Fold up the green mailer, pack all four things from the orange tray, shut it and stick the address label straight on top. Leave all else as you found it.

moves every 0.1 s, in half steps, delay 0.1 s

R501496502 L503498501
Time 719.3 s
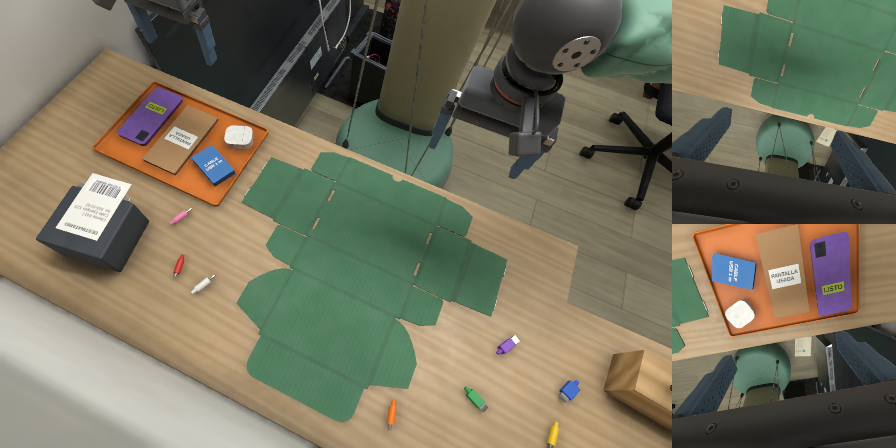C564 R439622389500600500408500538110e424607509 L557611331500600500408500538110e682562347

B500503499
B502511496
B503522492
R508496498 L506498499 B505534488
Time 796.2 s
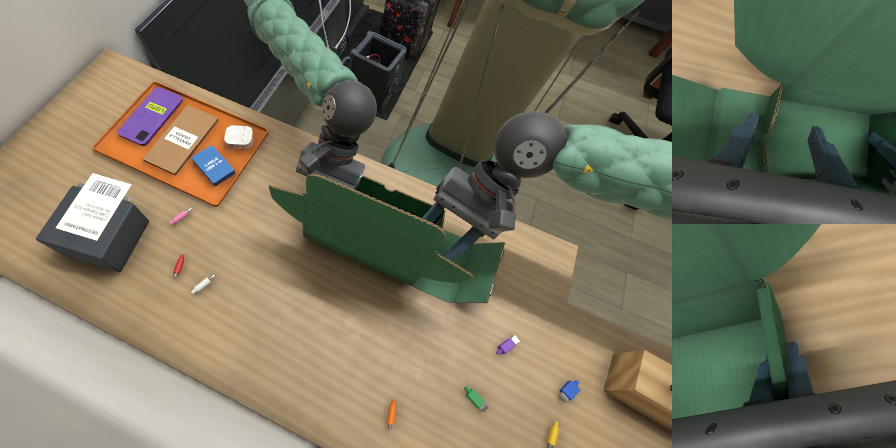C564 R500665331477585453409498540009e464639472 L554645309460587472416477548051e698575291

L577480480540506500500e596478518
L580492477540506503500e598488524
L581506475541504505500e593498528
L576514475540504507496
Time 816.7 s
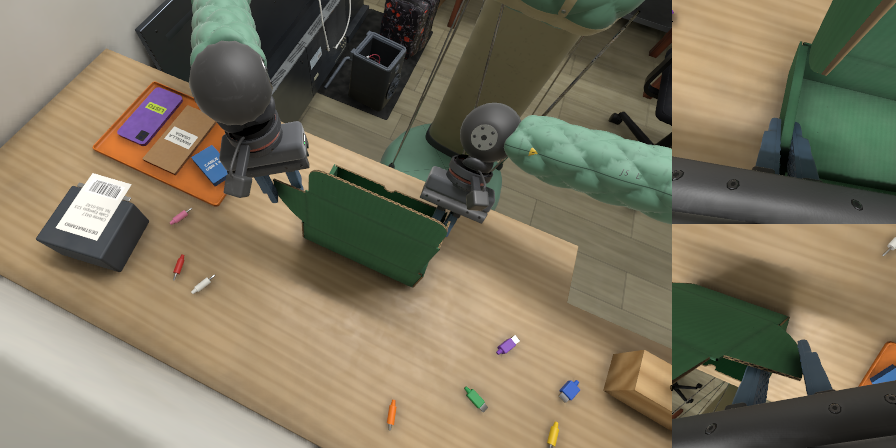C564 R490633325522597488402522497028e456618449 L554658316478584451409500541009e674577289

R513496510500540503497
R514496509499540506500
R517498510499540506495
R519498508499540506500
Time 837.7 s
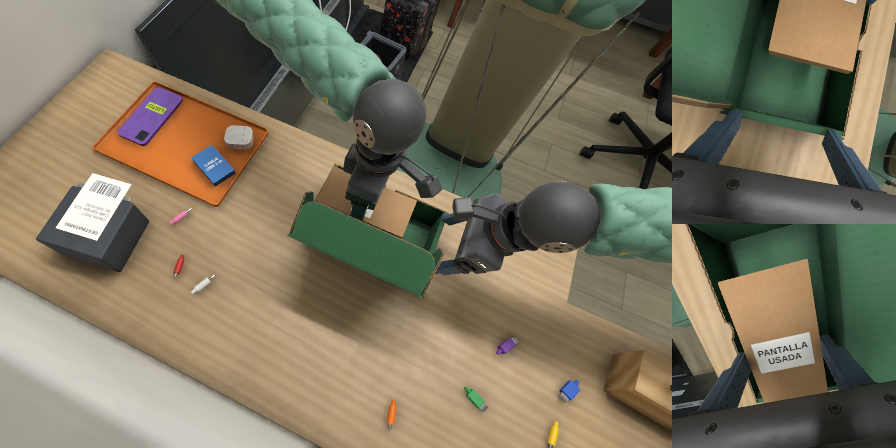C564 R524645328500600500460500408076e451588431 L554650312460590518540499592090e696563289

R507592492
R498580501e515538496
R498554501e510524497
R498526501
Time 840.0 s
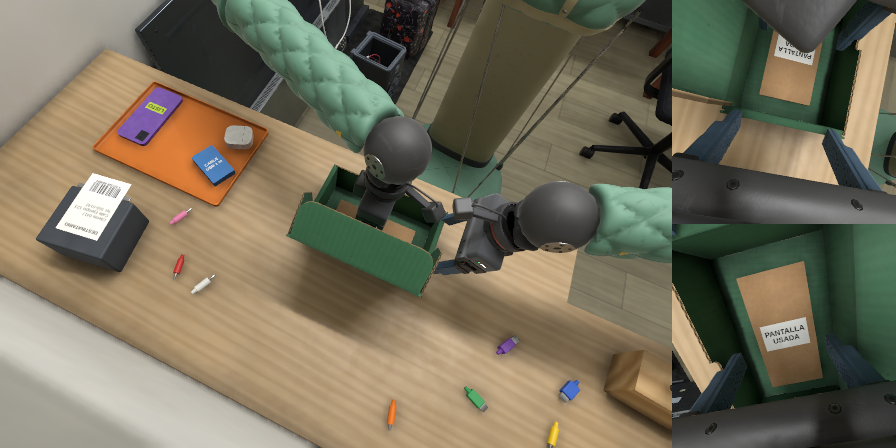C564 R527650326500600500460500408088e452590429 L554651312460590518540500592090e696563289

R437450549e466468558
R419480558500502500500
R404494559500508500500
R402494556500514500496
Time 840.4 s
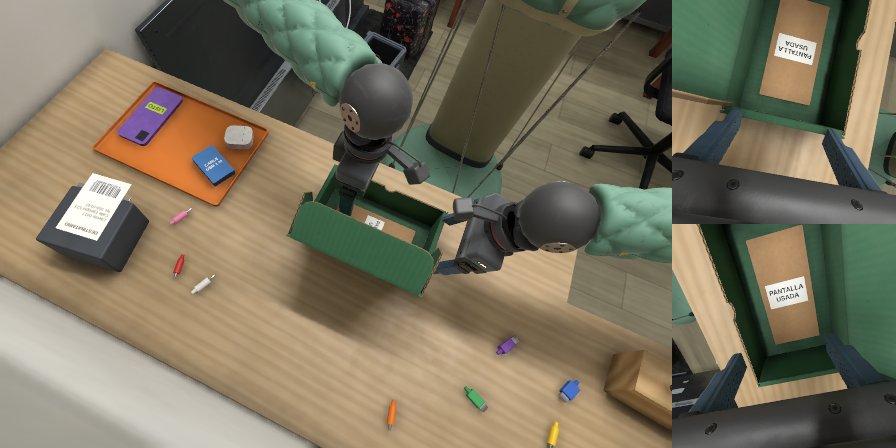C564 R513642336500600500459500409088e444585445 L554651312460590518540500592090e696563289

R401496549500524500500
R404498542500532500500
R414500539500536500500e485492564
R421500541500538500500e489490556
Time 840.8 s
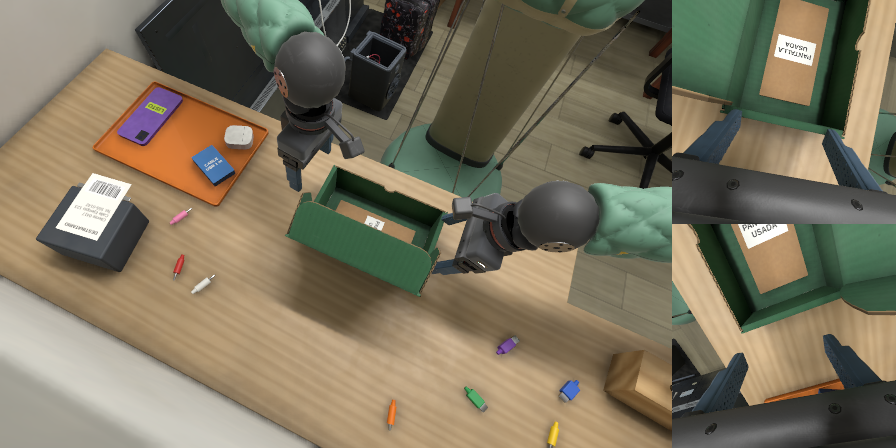C564 R493642345500600500443500418084e440583462 L554650313461590518540500592090e696563289

R428498541500538500500e491490552
R430500540500538500500
R430498537501538502500
R429498538501538502500
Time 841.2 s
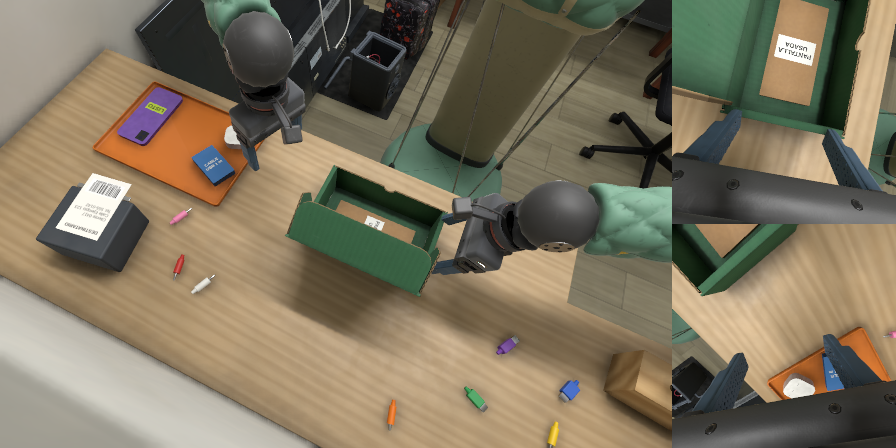C564 R479642352500600499425500434084e438581472 L554650313461590517540500592090e696563289

R430498540500538500500
R430500540500538500500
R430500540500538500500
R431500539500538500500e499492536
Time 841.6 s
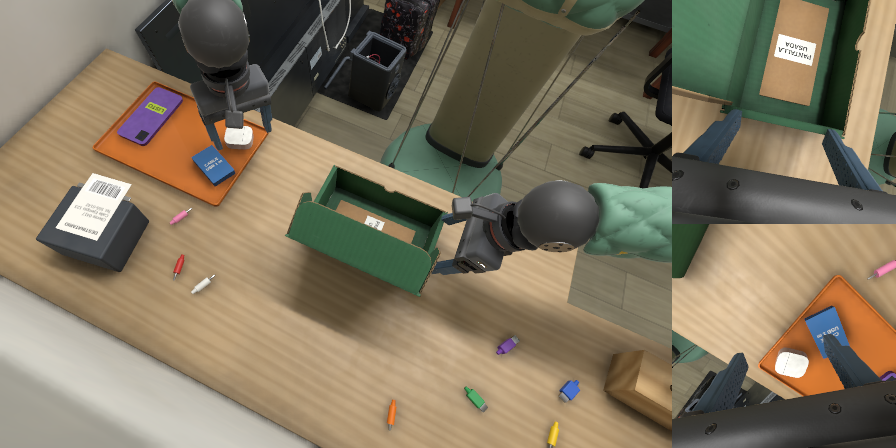C564 R462642361500600500409500459084e437579487 L554650313461590517540500592090e696563289

R428498541501538502500e499488536
R431498539501538502500e500490533
R431498539500538500500
R429498538500538500500
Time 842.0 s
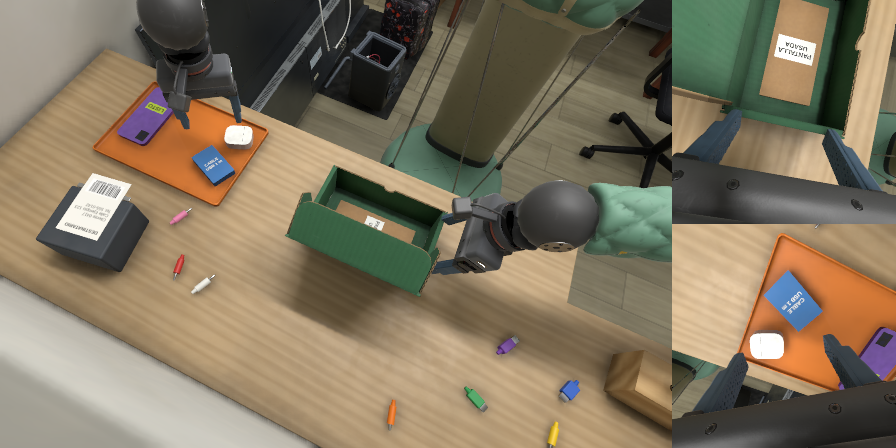C564 R448643369500600500401500486084e437576496 L554650313461590517540500592090e696563289

R427498539500538500500
R430500540500538503500
R431498539500538503500
R430498540500538500500
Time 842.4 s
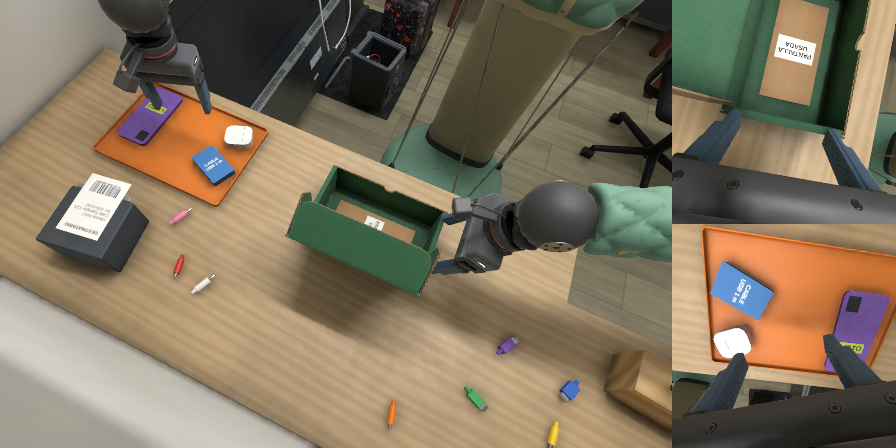C564 R432643377500600500401500513084e438574504 L554650313461590517540500592090e696563289

R425504541500536500500
R424514542500534500500e501494512
R423532540500522500500
R429546535500510500500
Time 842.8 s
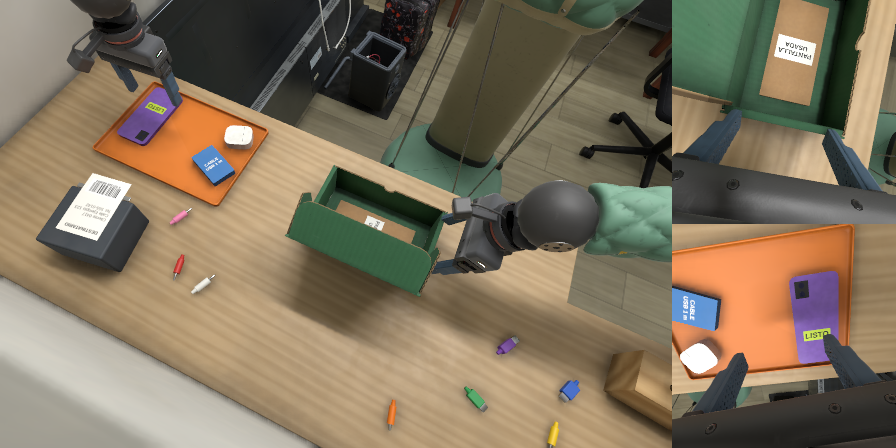C564 R416646386500600500407500537084e438573510 L554650313461590517540500592090e696563289

R457536522
R484514509500500503500
hold
hold
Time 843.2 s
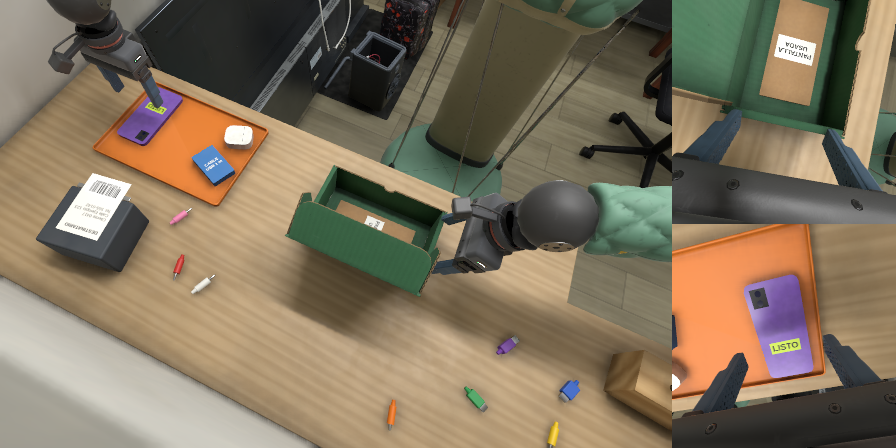C564 R408652389500600500408500539084e439574511 L554651313461590517540500592090e696563289

hold
hold
R502496499
hold
hold
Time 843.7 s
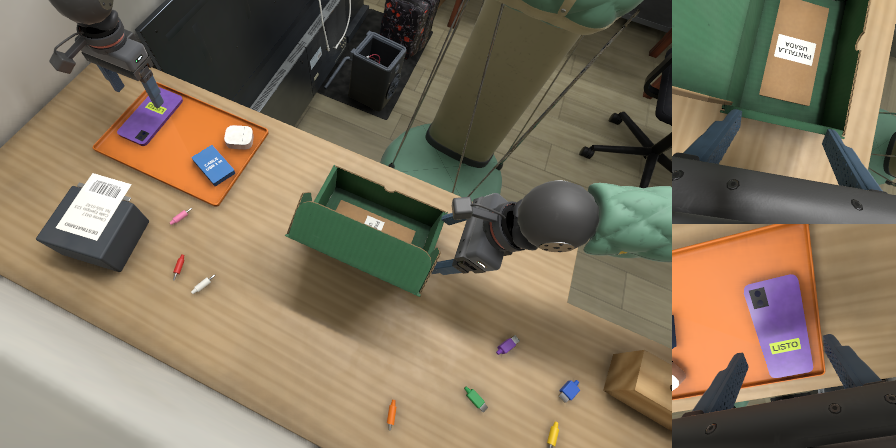C564 R408652389500600500408500539084e439574511 L554651313461590517540500592090e696563289

hold
R506532498500502500500
R509566498500502500497
R509570498
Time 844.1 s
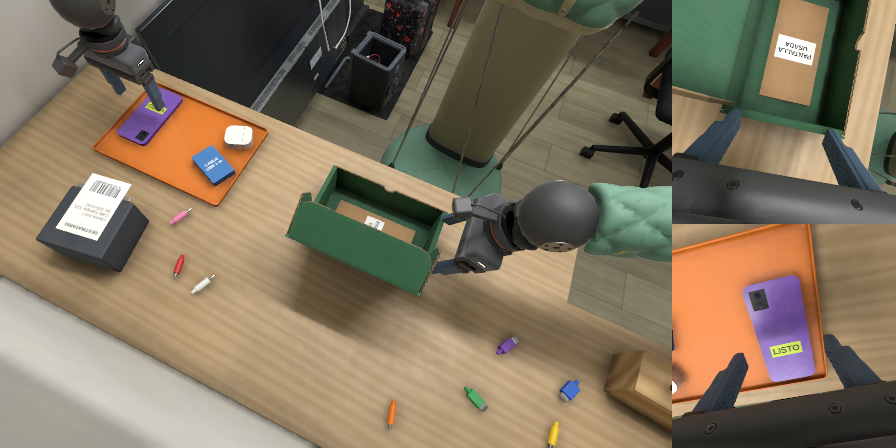C564 R409659389500600500408500540084e439576509 L554651313461590517540500592090e696563289

R504546499
R503524500
R502514503
R501504502
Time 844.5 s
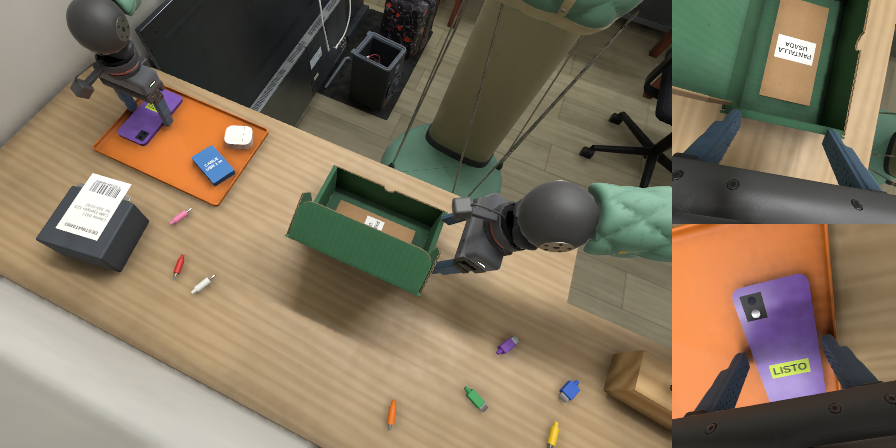C564 R409666389500600500408500540081e439578508 L554651313461590517540500592090e696563289

hold
hold
R503496500500500500497
hold
hold
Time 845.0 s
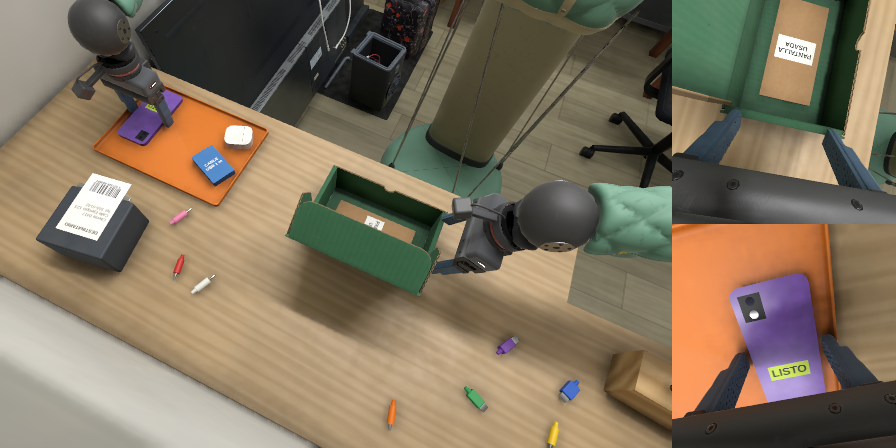C564 R409667389500600500408500540079e439579508 L554651313461590517540500592090e696563289

R503496500500500500480
hold
hold
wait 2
R503480500
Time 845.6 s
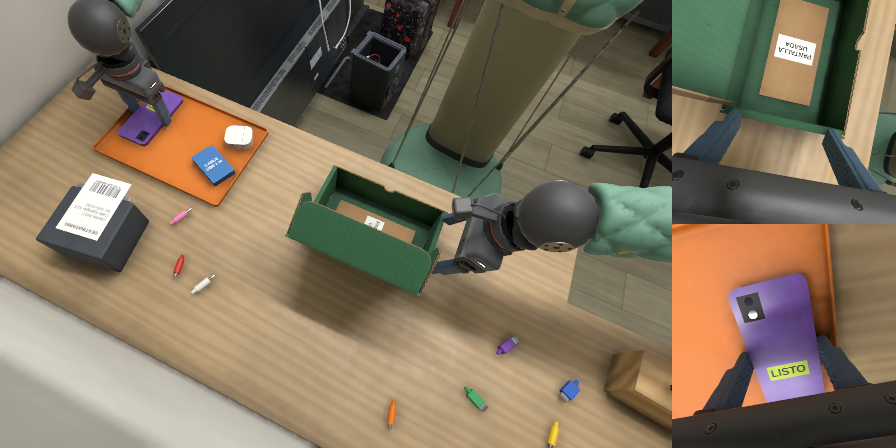C564 R409667389500600500408500540069e439579508 L554651313461590517540500592090e696563289

R504458499
R514430495500494500500
R528416487500488500500e496482491
R552432473500476500500e494488479
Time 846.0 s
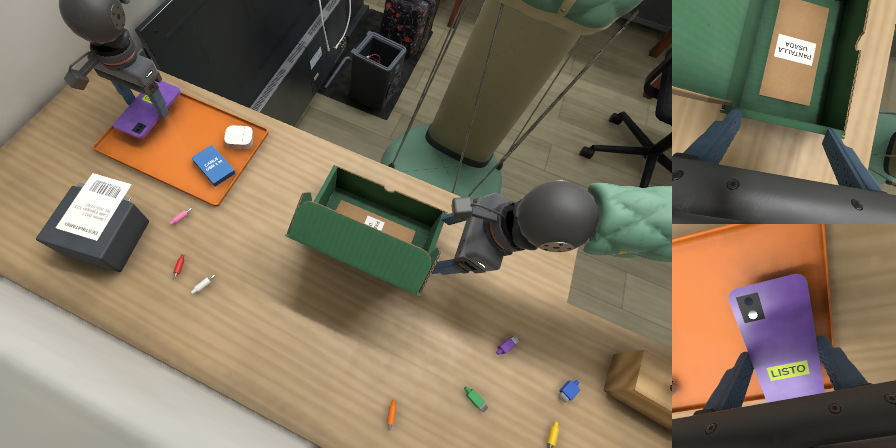C564 R412655387500600500407500536069e439575510 L554651313461590517540499592090e696563289

R571462465500466500500e495504466
R582482459500460500500e496514461
R583484458500460500500e495510456
R583482458500460500500
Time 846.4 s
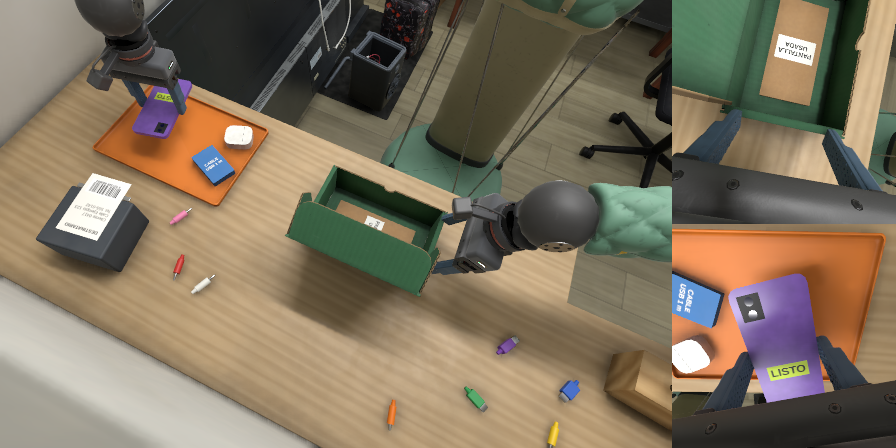C564 R427650379500600500401500511069e438575505 L554651313461590517540500592090e696563289

R583482458500462500500
R585482459500460500500
R583482458500460500500
R586482458500460500500
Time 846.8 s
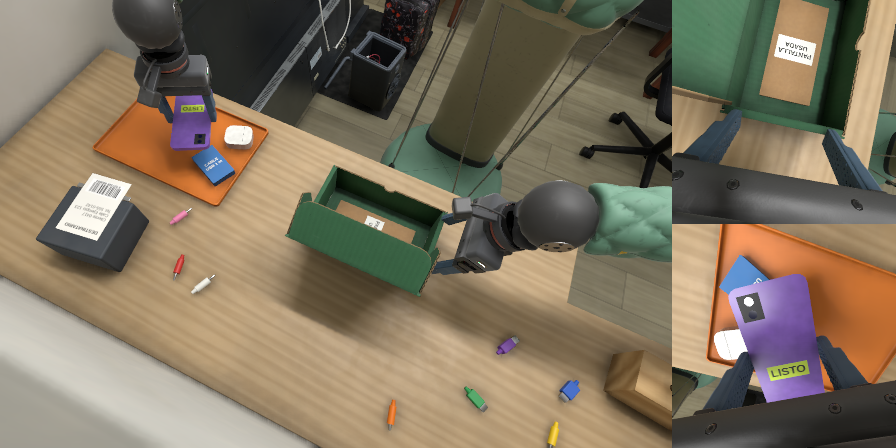C564 R441648372500600500401500486069e437577499 L554651313461590517540500592090e696563289

R583482458500460500500e498508437
R585482459500460500500
R583482458500460500500
R582482459500462500500
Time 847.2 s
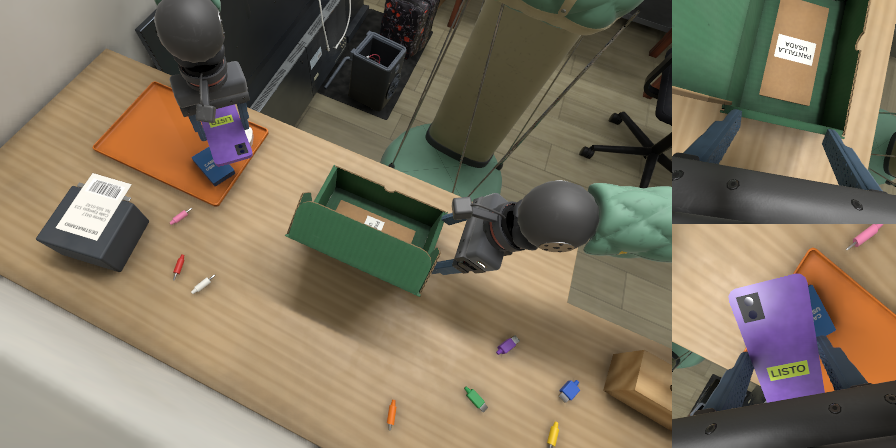C564 R458645363500600500409500458069e437578489 L554651313461590517540499592090e696563289

R583482458500460500500
R586482458500460500500
R585486459500460500500e507508425
R591490457500460500500e511510417
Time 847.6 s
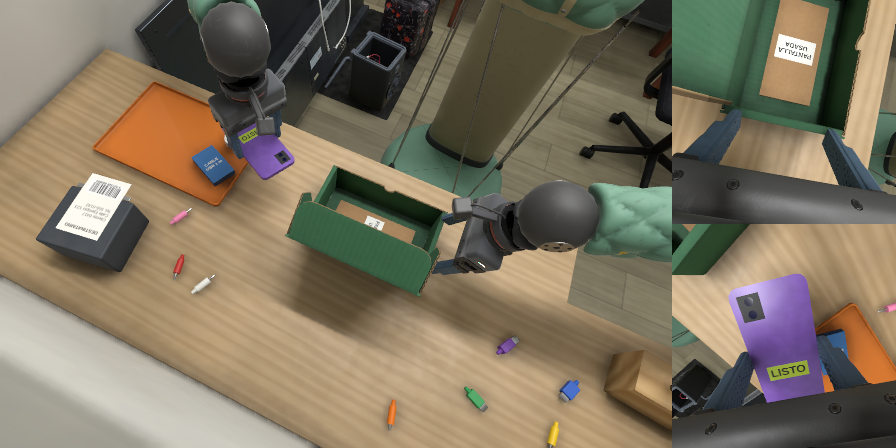C564 R477642354500600500427500432069e438581474 L554651313461590517540500592090e696563289

R600492453500460500500e515514409
R603496451500462500500e520518403
R603498451500462500500e523518403
R605500450500466500500e528518400
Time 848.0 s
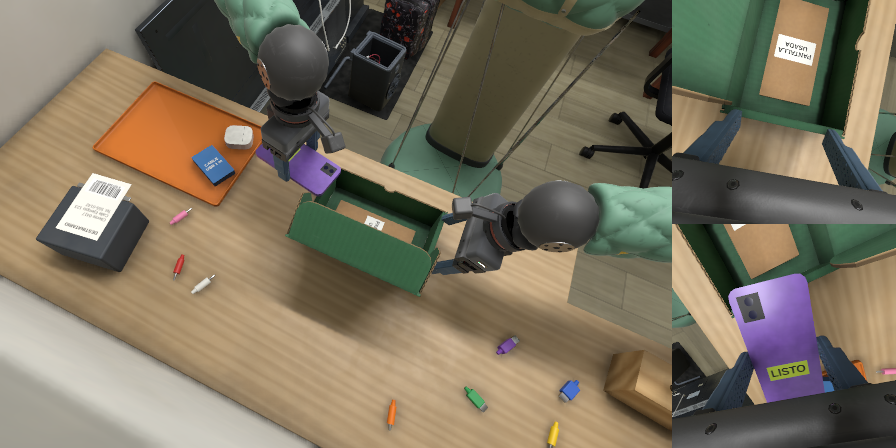C564 R497642344500600500448500414069e441583457 L554651313461590517540499592090e696563289

R605500447499472498500e532516396
R599500442499486498500
R596504438
R591518442
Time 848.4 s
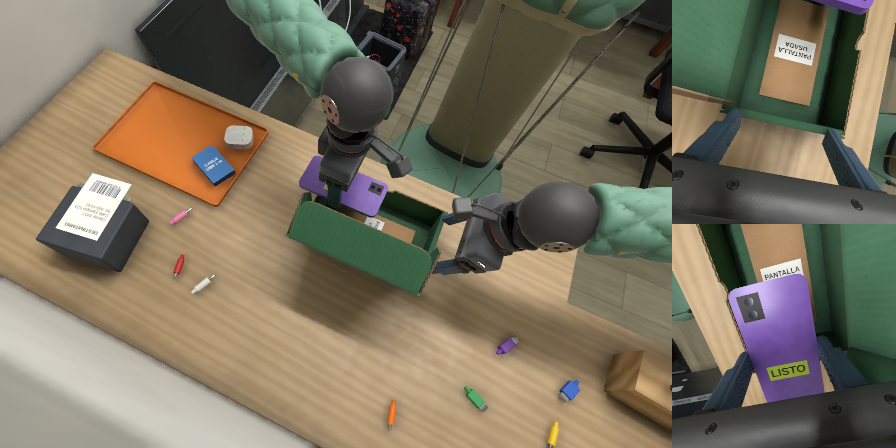C564 R517643332500600500460500409069e448586437 L554651313461590518540499592090e696563289

R575538449500500500500
R544570469
R515592486e524546479
R499584498e515536494
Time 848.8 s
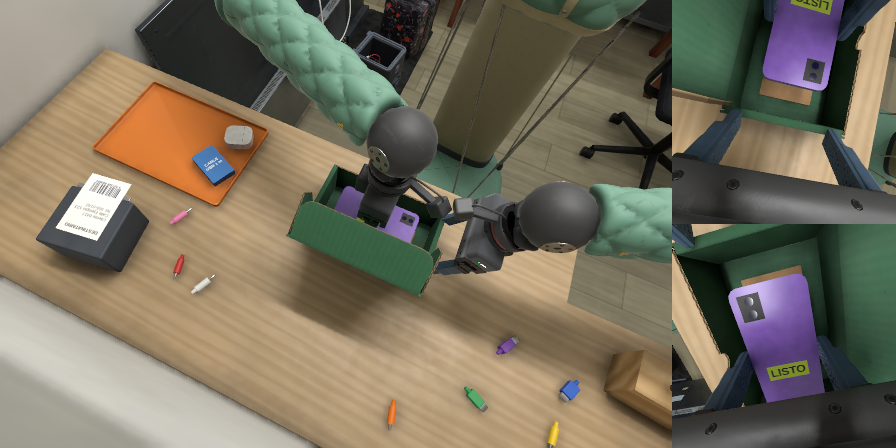C564 R528656324500600501460501408069e454594427 L554651312460590518540500592090e696563289

R496554501e510526497
R498528504
R500514503498500501511
R500504503
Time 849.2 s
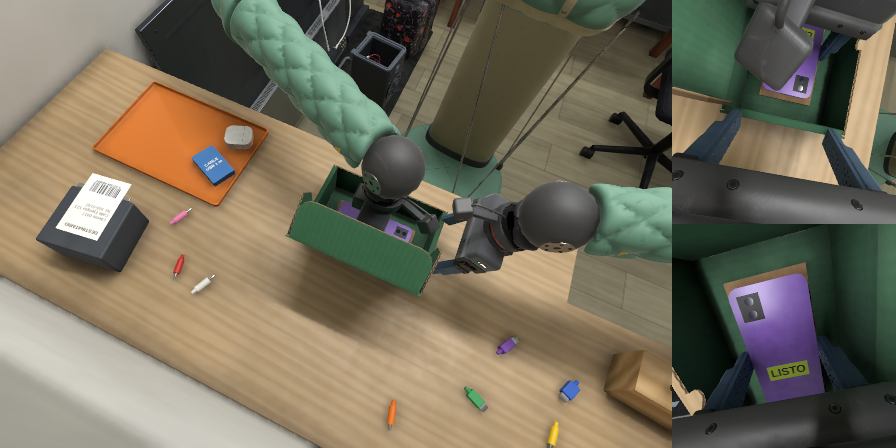C564 R527664324500600500460500408069e455597427 L554651312460590518540500592090e696563289

R501500502
hold
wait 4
R500498503
R498498504
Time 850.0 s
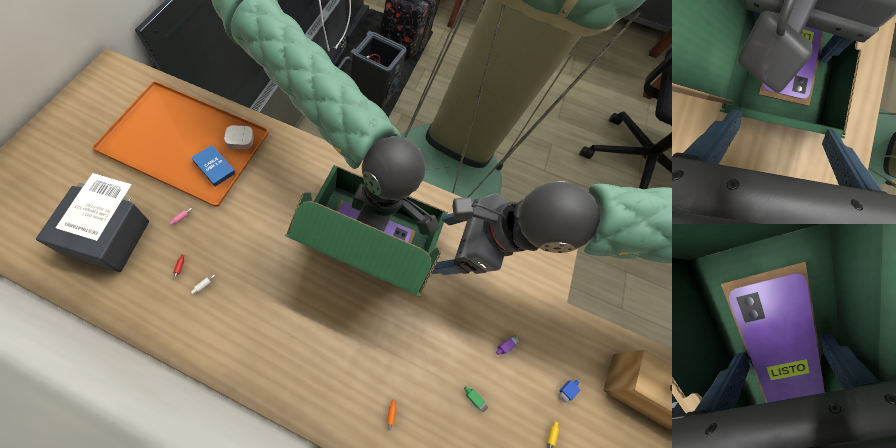C564 R527665324500600500460500408080e455597427 L554651312460590518540500592090e696563289

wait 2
R501498502
R501494502
R501474502
R500448503
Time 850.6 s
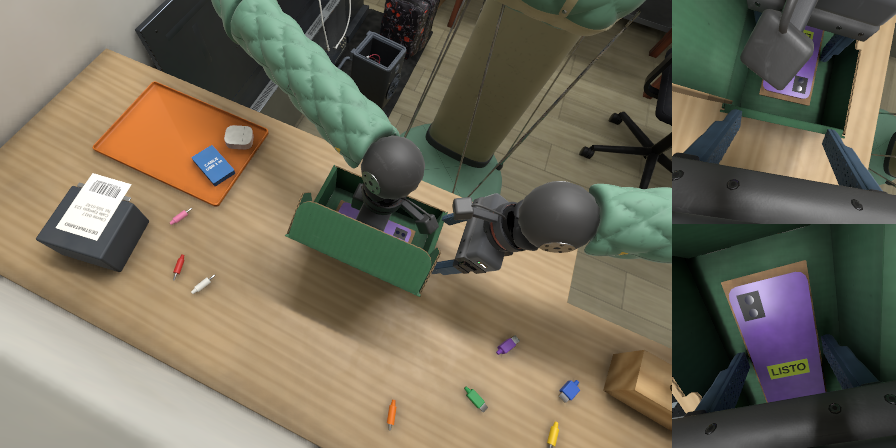C564 R527665324500600500460500408080e455597428 L554651312460590518540500592090e696563289

R501418504
R498400511
R476408528
R447434547e467462550
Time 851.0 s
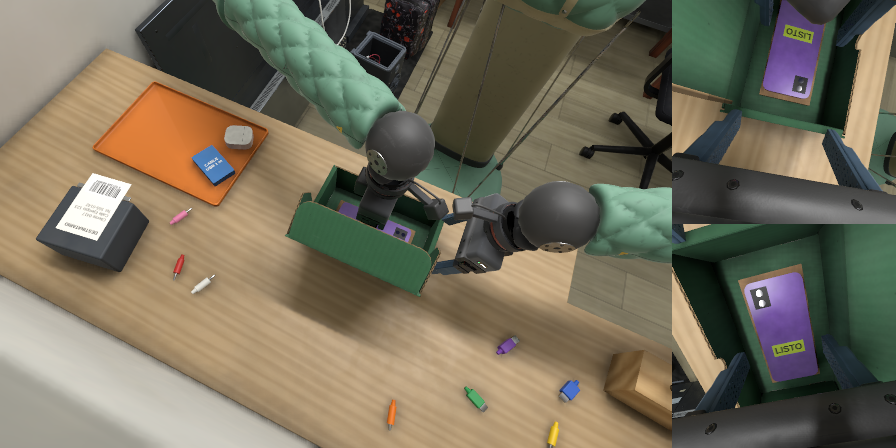C564 R527648326500600499460499409080e452590430 L554651312460590518540500592090e696563289

R421464561
R409484563502500499489
R400496560502502499500
R400496550500506500484
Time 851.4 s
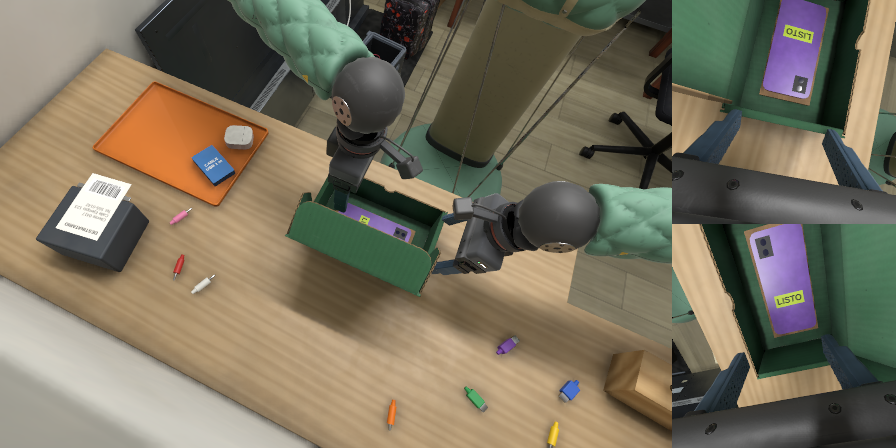C564 R513642336500600500460500409080e445585443 L554651312460590518540500592090e696563289

R393498544500512500500e478482574
R395500536501518502500
R391502534501524502500
R394502532500528500500
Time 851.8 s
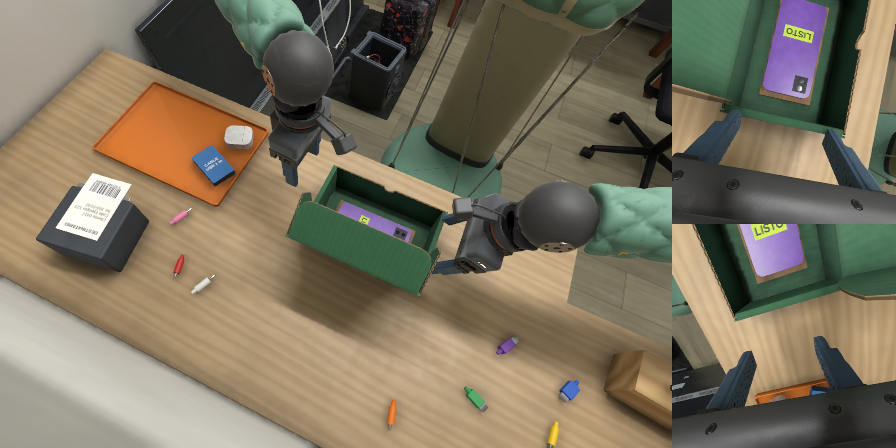C564 R488642345500600500451500413064e439581464 L554651312461590517540500592090e696563289

R393504530500530500500
R396504530500530500500
R394508532500530500500e495494541
R397516532501526502500e496494538
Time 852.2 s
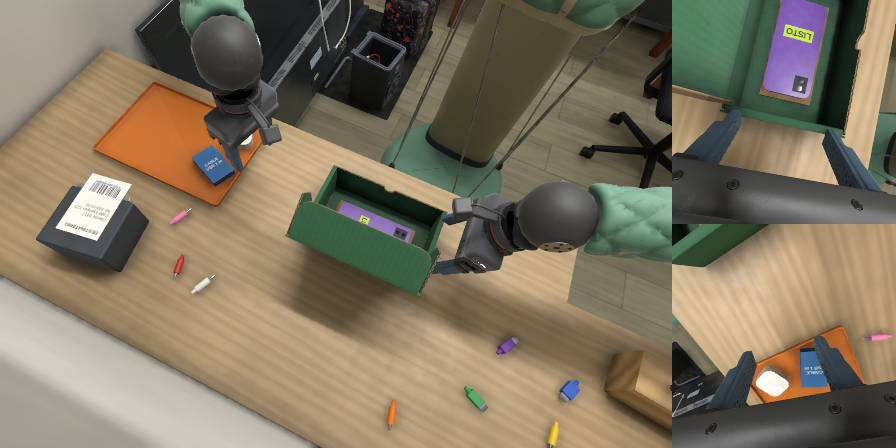C564 R466643352501600500433501425064e437580477 L554651313461590517540500592090e696563289

R405534533500516503500e498500531
R419550533
R450538523500502500500
hold
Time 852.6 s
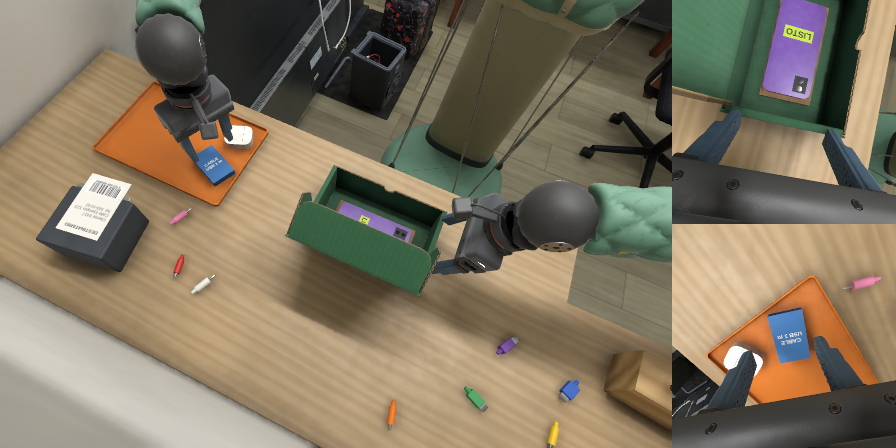C564 R448650358500600500426500432064e437579483 L554651313461590517540500592090e696563289

hold
hold
hold
hold
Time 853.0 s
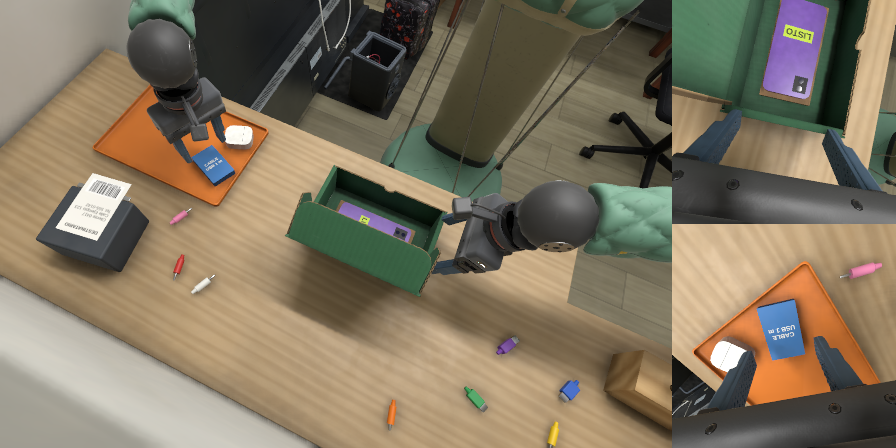C564 R446652359501600500426501433064e437580484 L554651313461590517540500592090e696563289

R503496500
R504496499
hold
hold
hold
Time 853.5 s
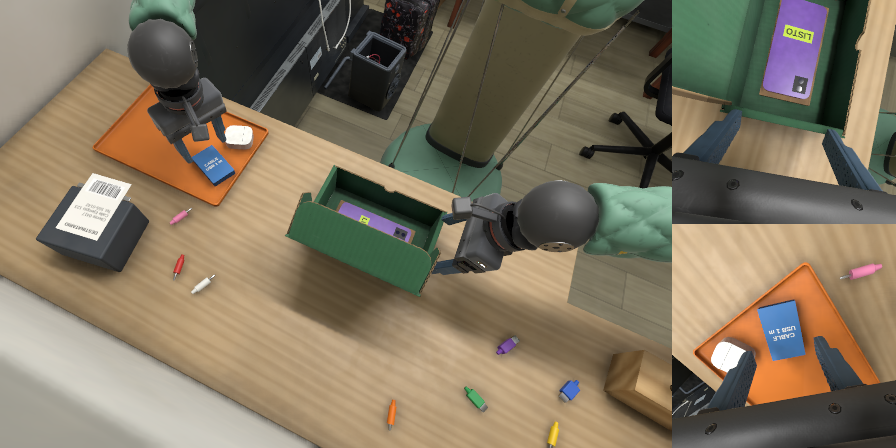C564 R446652359500600500426500433064e437580484 L554651313461590517540500592090e696563289

R507530500500500500497
R509560498
R509566498
R503550500
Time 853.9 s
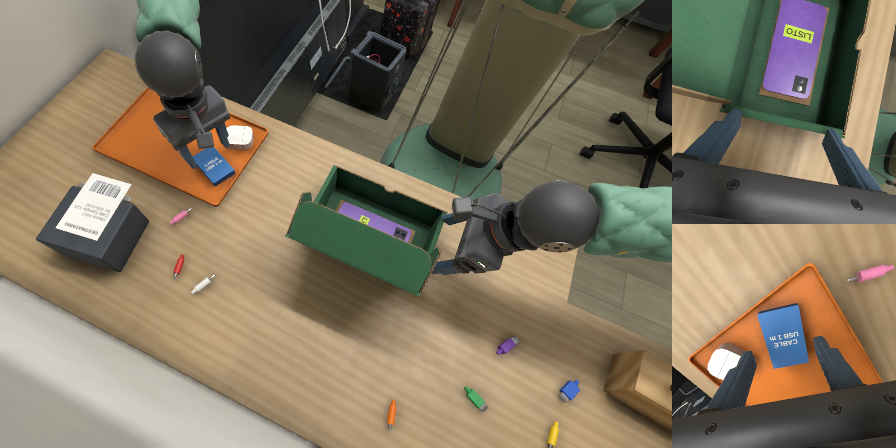C564 R447658358501600500426501433062e438582483 L554651313461590517540500592090e696563289

R501530502
R503518500
R503506500
hold
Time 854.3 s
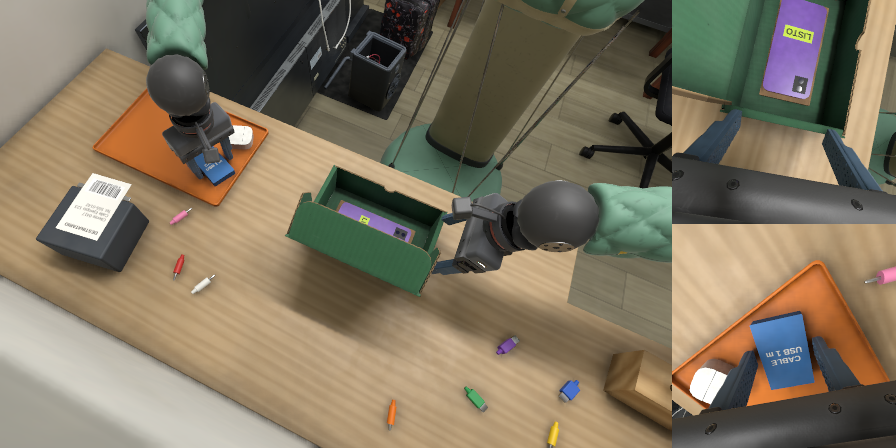C564 R447666358501600500426501433061e438586482 L554651313461590517540500592090e696563289

hold
R503496500498500501497
hold
hold
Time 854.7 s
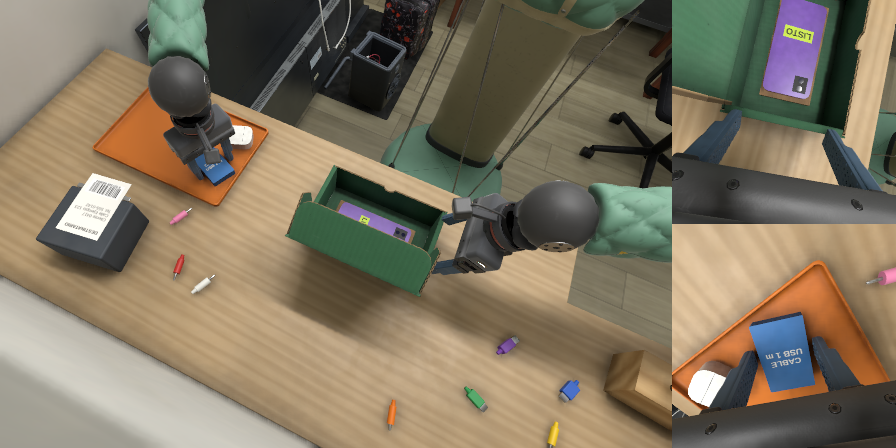C564 R447667358500600500426500433058e438586483 L554651313461590517540500592090e696563289

hold
R503496500500500500480
hold
hold
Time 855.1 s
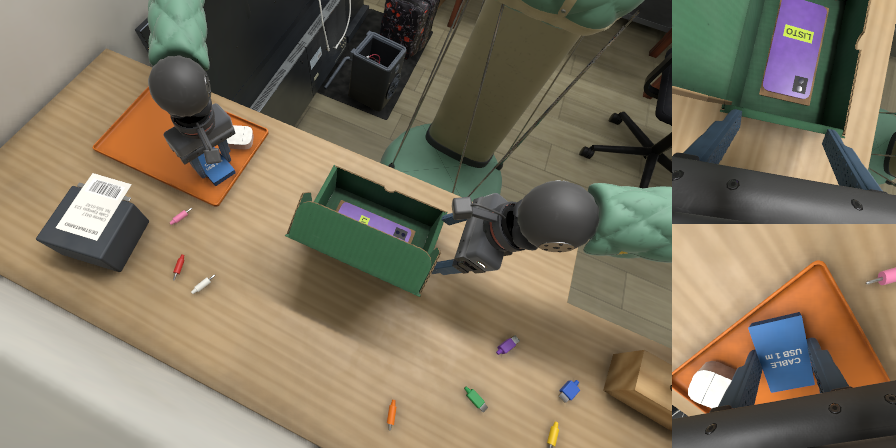C564 R447667358500600500426500433049e438586483 L554651313461590517540500592090e696563289

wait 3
R503480500
R504458499
R515428496501498502500
R530412493501494502500e496474481
R561420485500490500500e498480467
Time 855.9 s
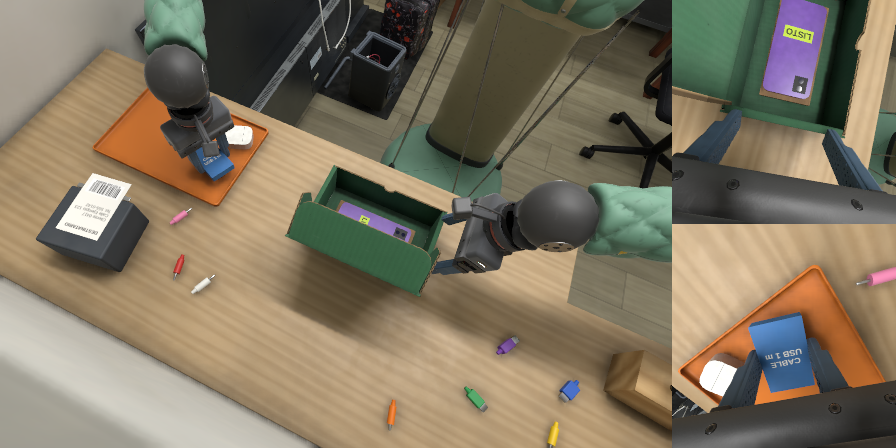C564 R448659358500600500426500432049e438583483 L554651313461590517540500592090e696563289

R589442476502486499500e500490453
R604458472502482499500
R606460468500482500500
R605466470500482500500
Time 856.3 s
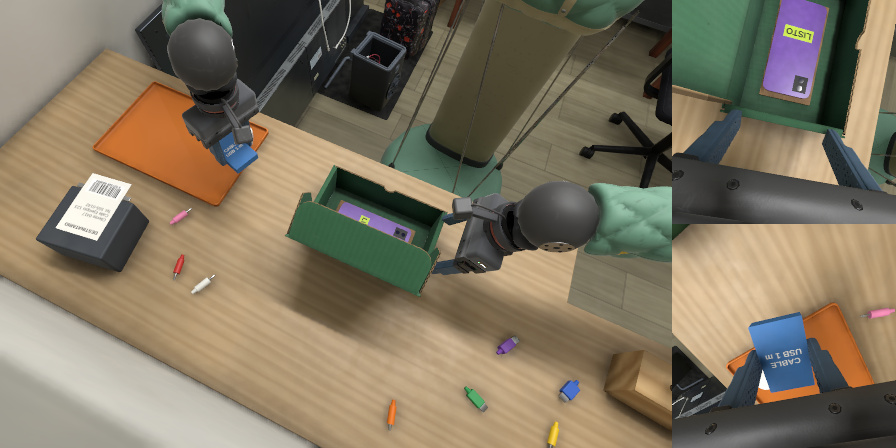C564 R467646353500600500435500424049e438580474 L554651312461590517540500592090e696563289

R608474467500480500500
R608484467500476500500
R613492464500474500500e517512415
R609498462502476499500
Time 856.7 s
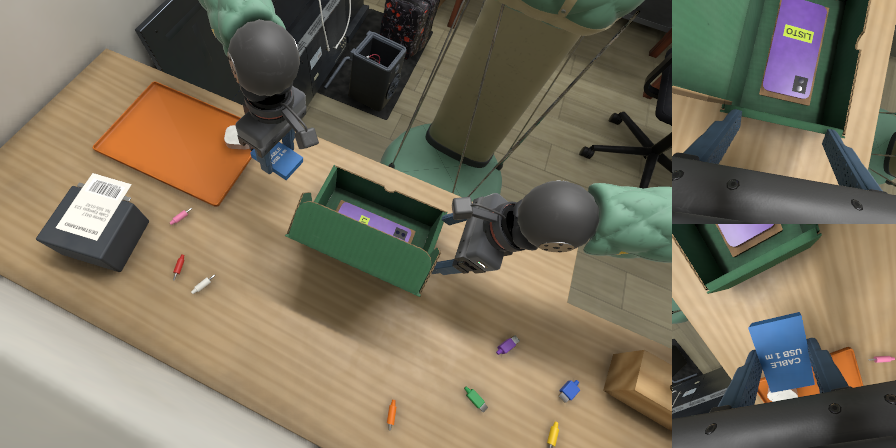C564 R486641347500600500445500417049e439582464 L554651313461590517540500592090e696563289

R612500459502476499500
R607502456500484500500
R605502450497490500500
R600502443e540518400
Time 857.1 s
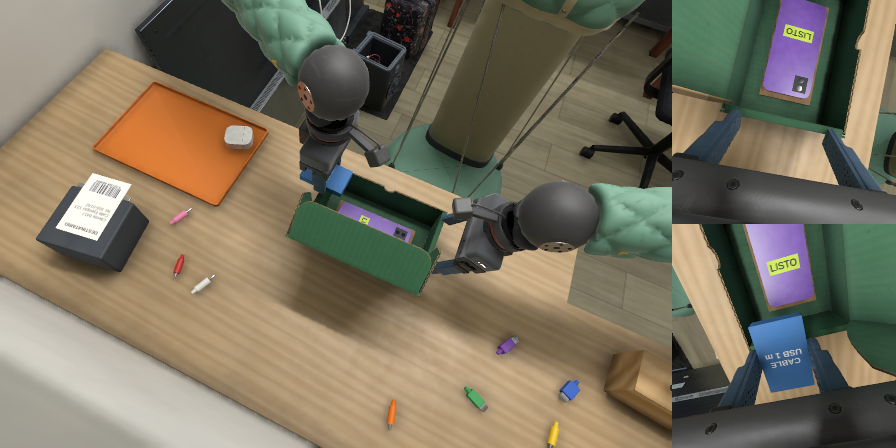C564 R510642337500600500459500409049e446586442 L554651312461590517540500592090e696563289

R599502441e547514395
R597508443500500500500
R586522448
R554558465
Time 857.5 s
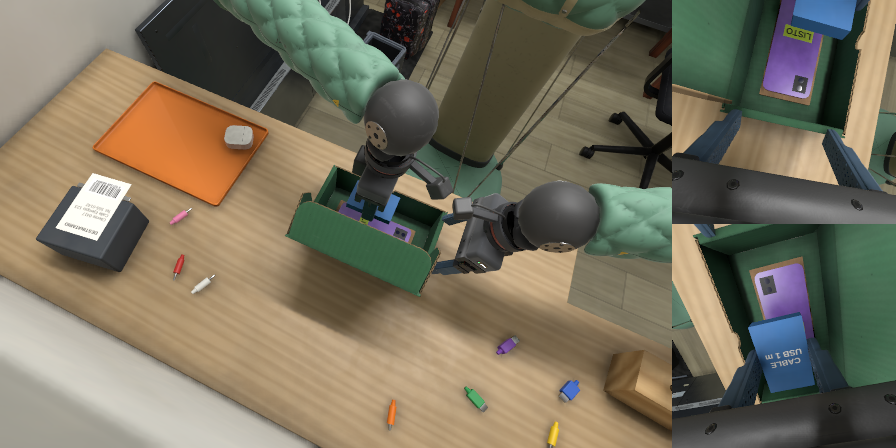C564 R528643326500600500460500408049e452588427 L554651312461590518540500592090e696563289

R521586482
R500580497
R497554502
R498530504
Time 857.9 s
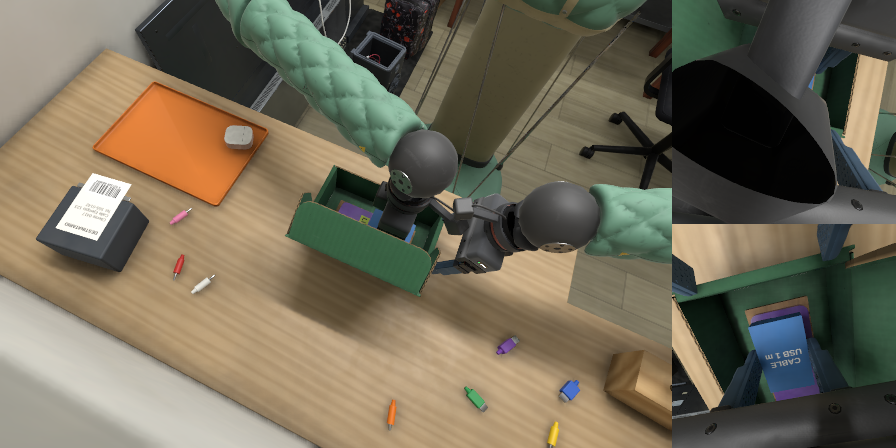C564 R535658321500600500460500408049e458596421 L554651312460590518540500592090e696563289

R500516503500500500511
hold
hold
hold
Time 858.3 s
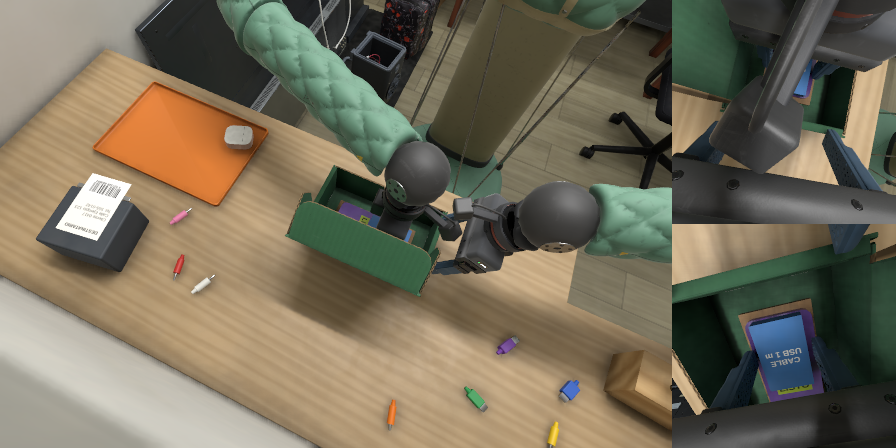C564 R535662321500600500460500408060e459598421 L554651312460590518540500592090e696563289

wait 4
R497498502
hold
R498498504
Re502498493
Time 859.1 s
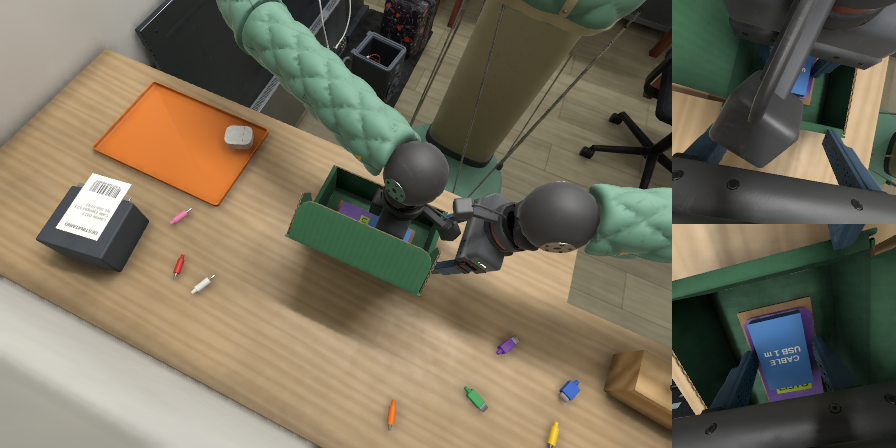C564 R534662321500600500460500408060e459598422 L554651312460590518540500592090e696563289

hold
R498494501
R500474503
R500450503
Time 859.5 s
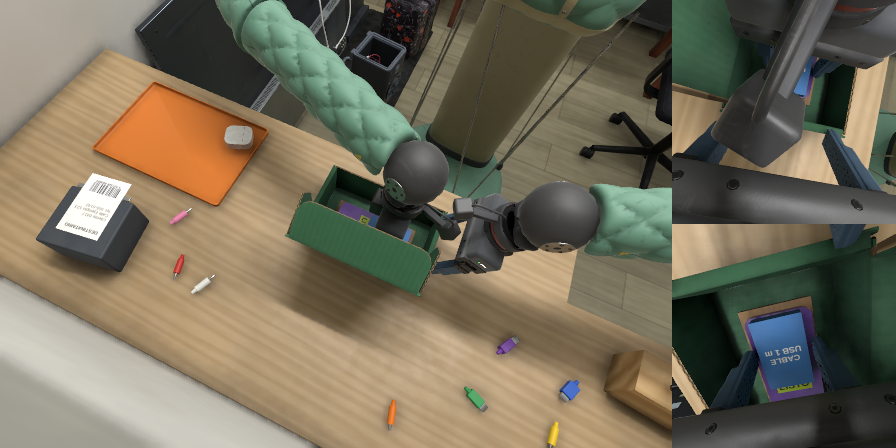C564 R534662321500600500460500408060e458597421 L554651312460590518540500592090e696563289

R502420506
R496408515
R470420530
R439448545e464466552
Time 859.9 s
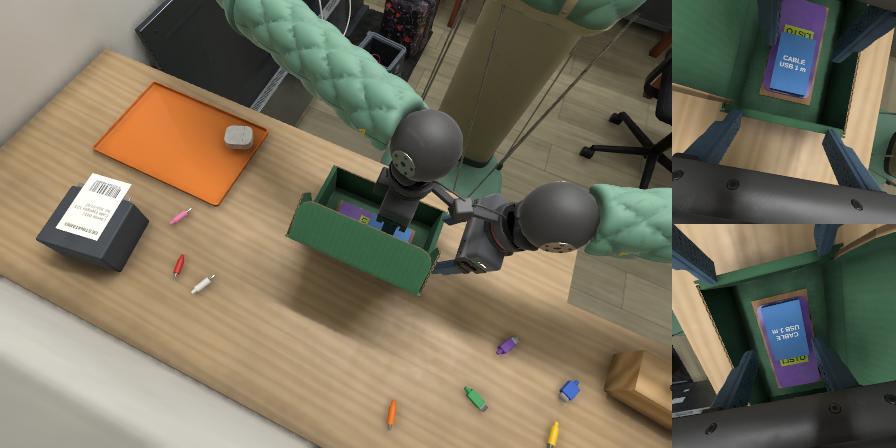C564 R534646323500600500460500408060e456592422 L554651312460590518540500592090e696563289

R417476557
R409486558
R409496558
R408496554500498500500
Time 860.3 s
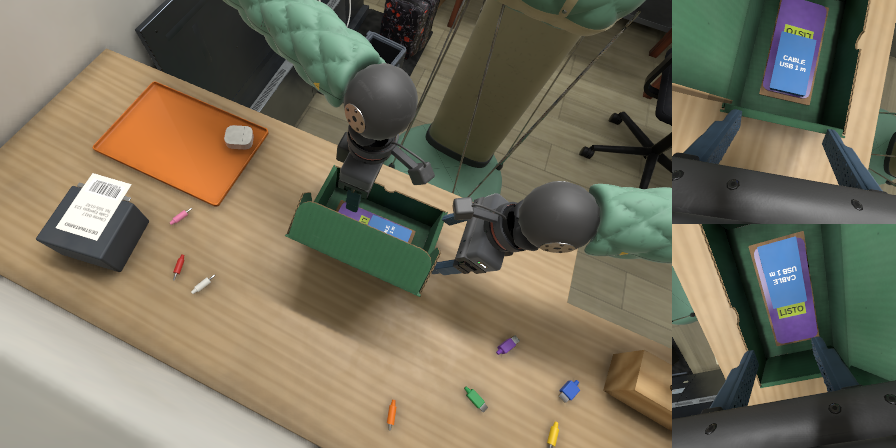C564 R515642335500600500460500408060e446585441 L554651312461590518540500592090e696563289

R404496549500496500500
R405496546500492500500e476484575
R407500552500486500500e479482576
R415502561501482502500e481486579
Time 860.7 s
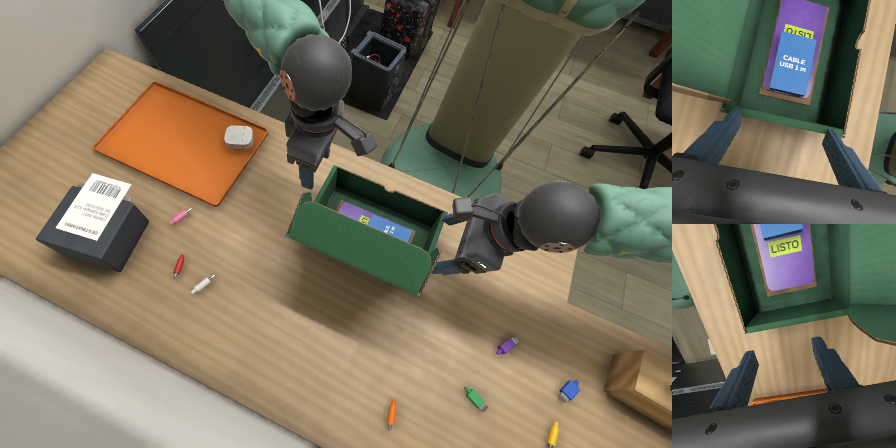C564 R497641344501600500464500407060e441583455 L554651312461590517540500592090e696563289

R421502569501476502500e483488585
R426502575500474500500e486482588
R426502578500472500500
R426502578500472500500
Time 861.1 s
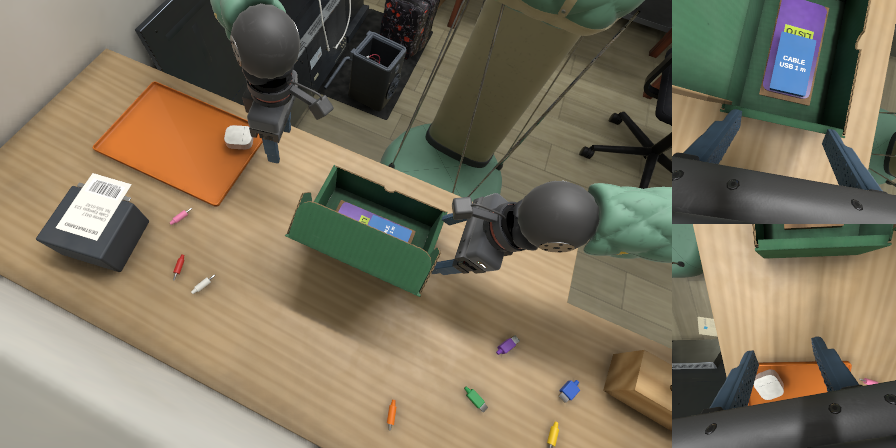C564 R479642360500600500483500401060e437578479 L554651313461590517540500592090e696563289

R425508573500474500500
R426518568501478502500
R427538557501486502500
R433548540
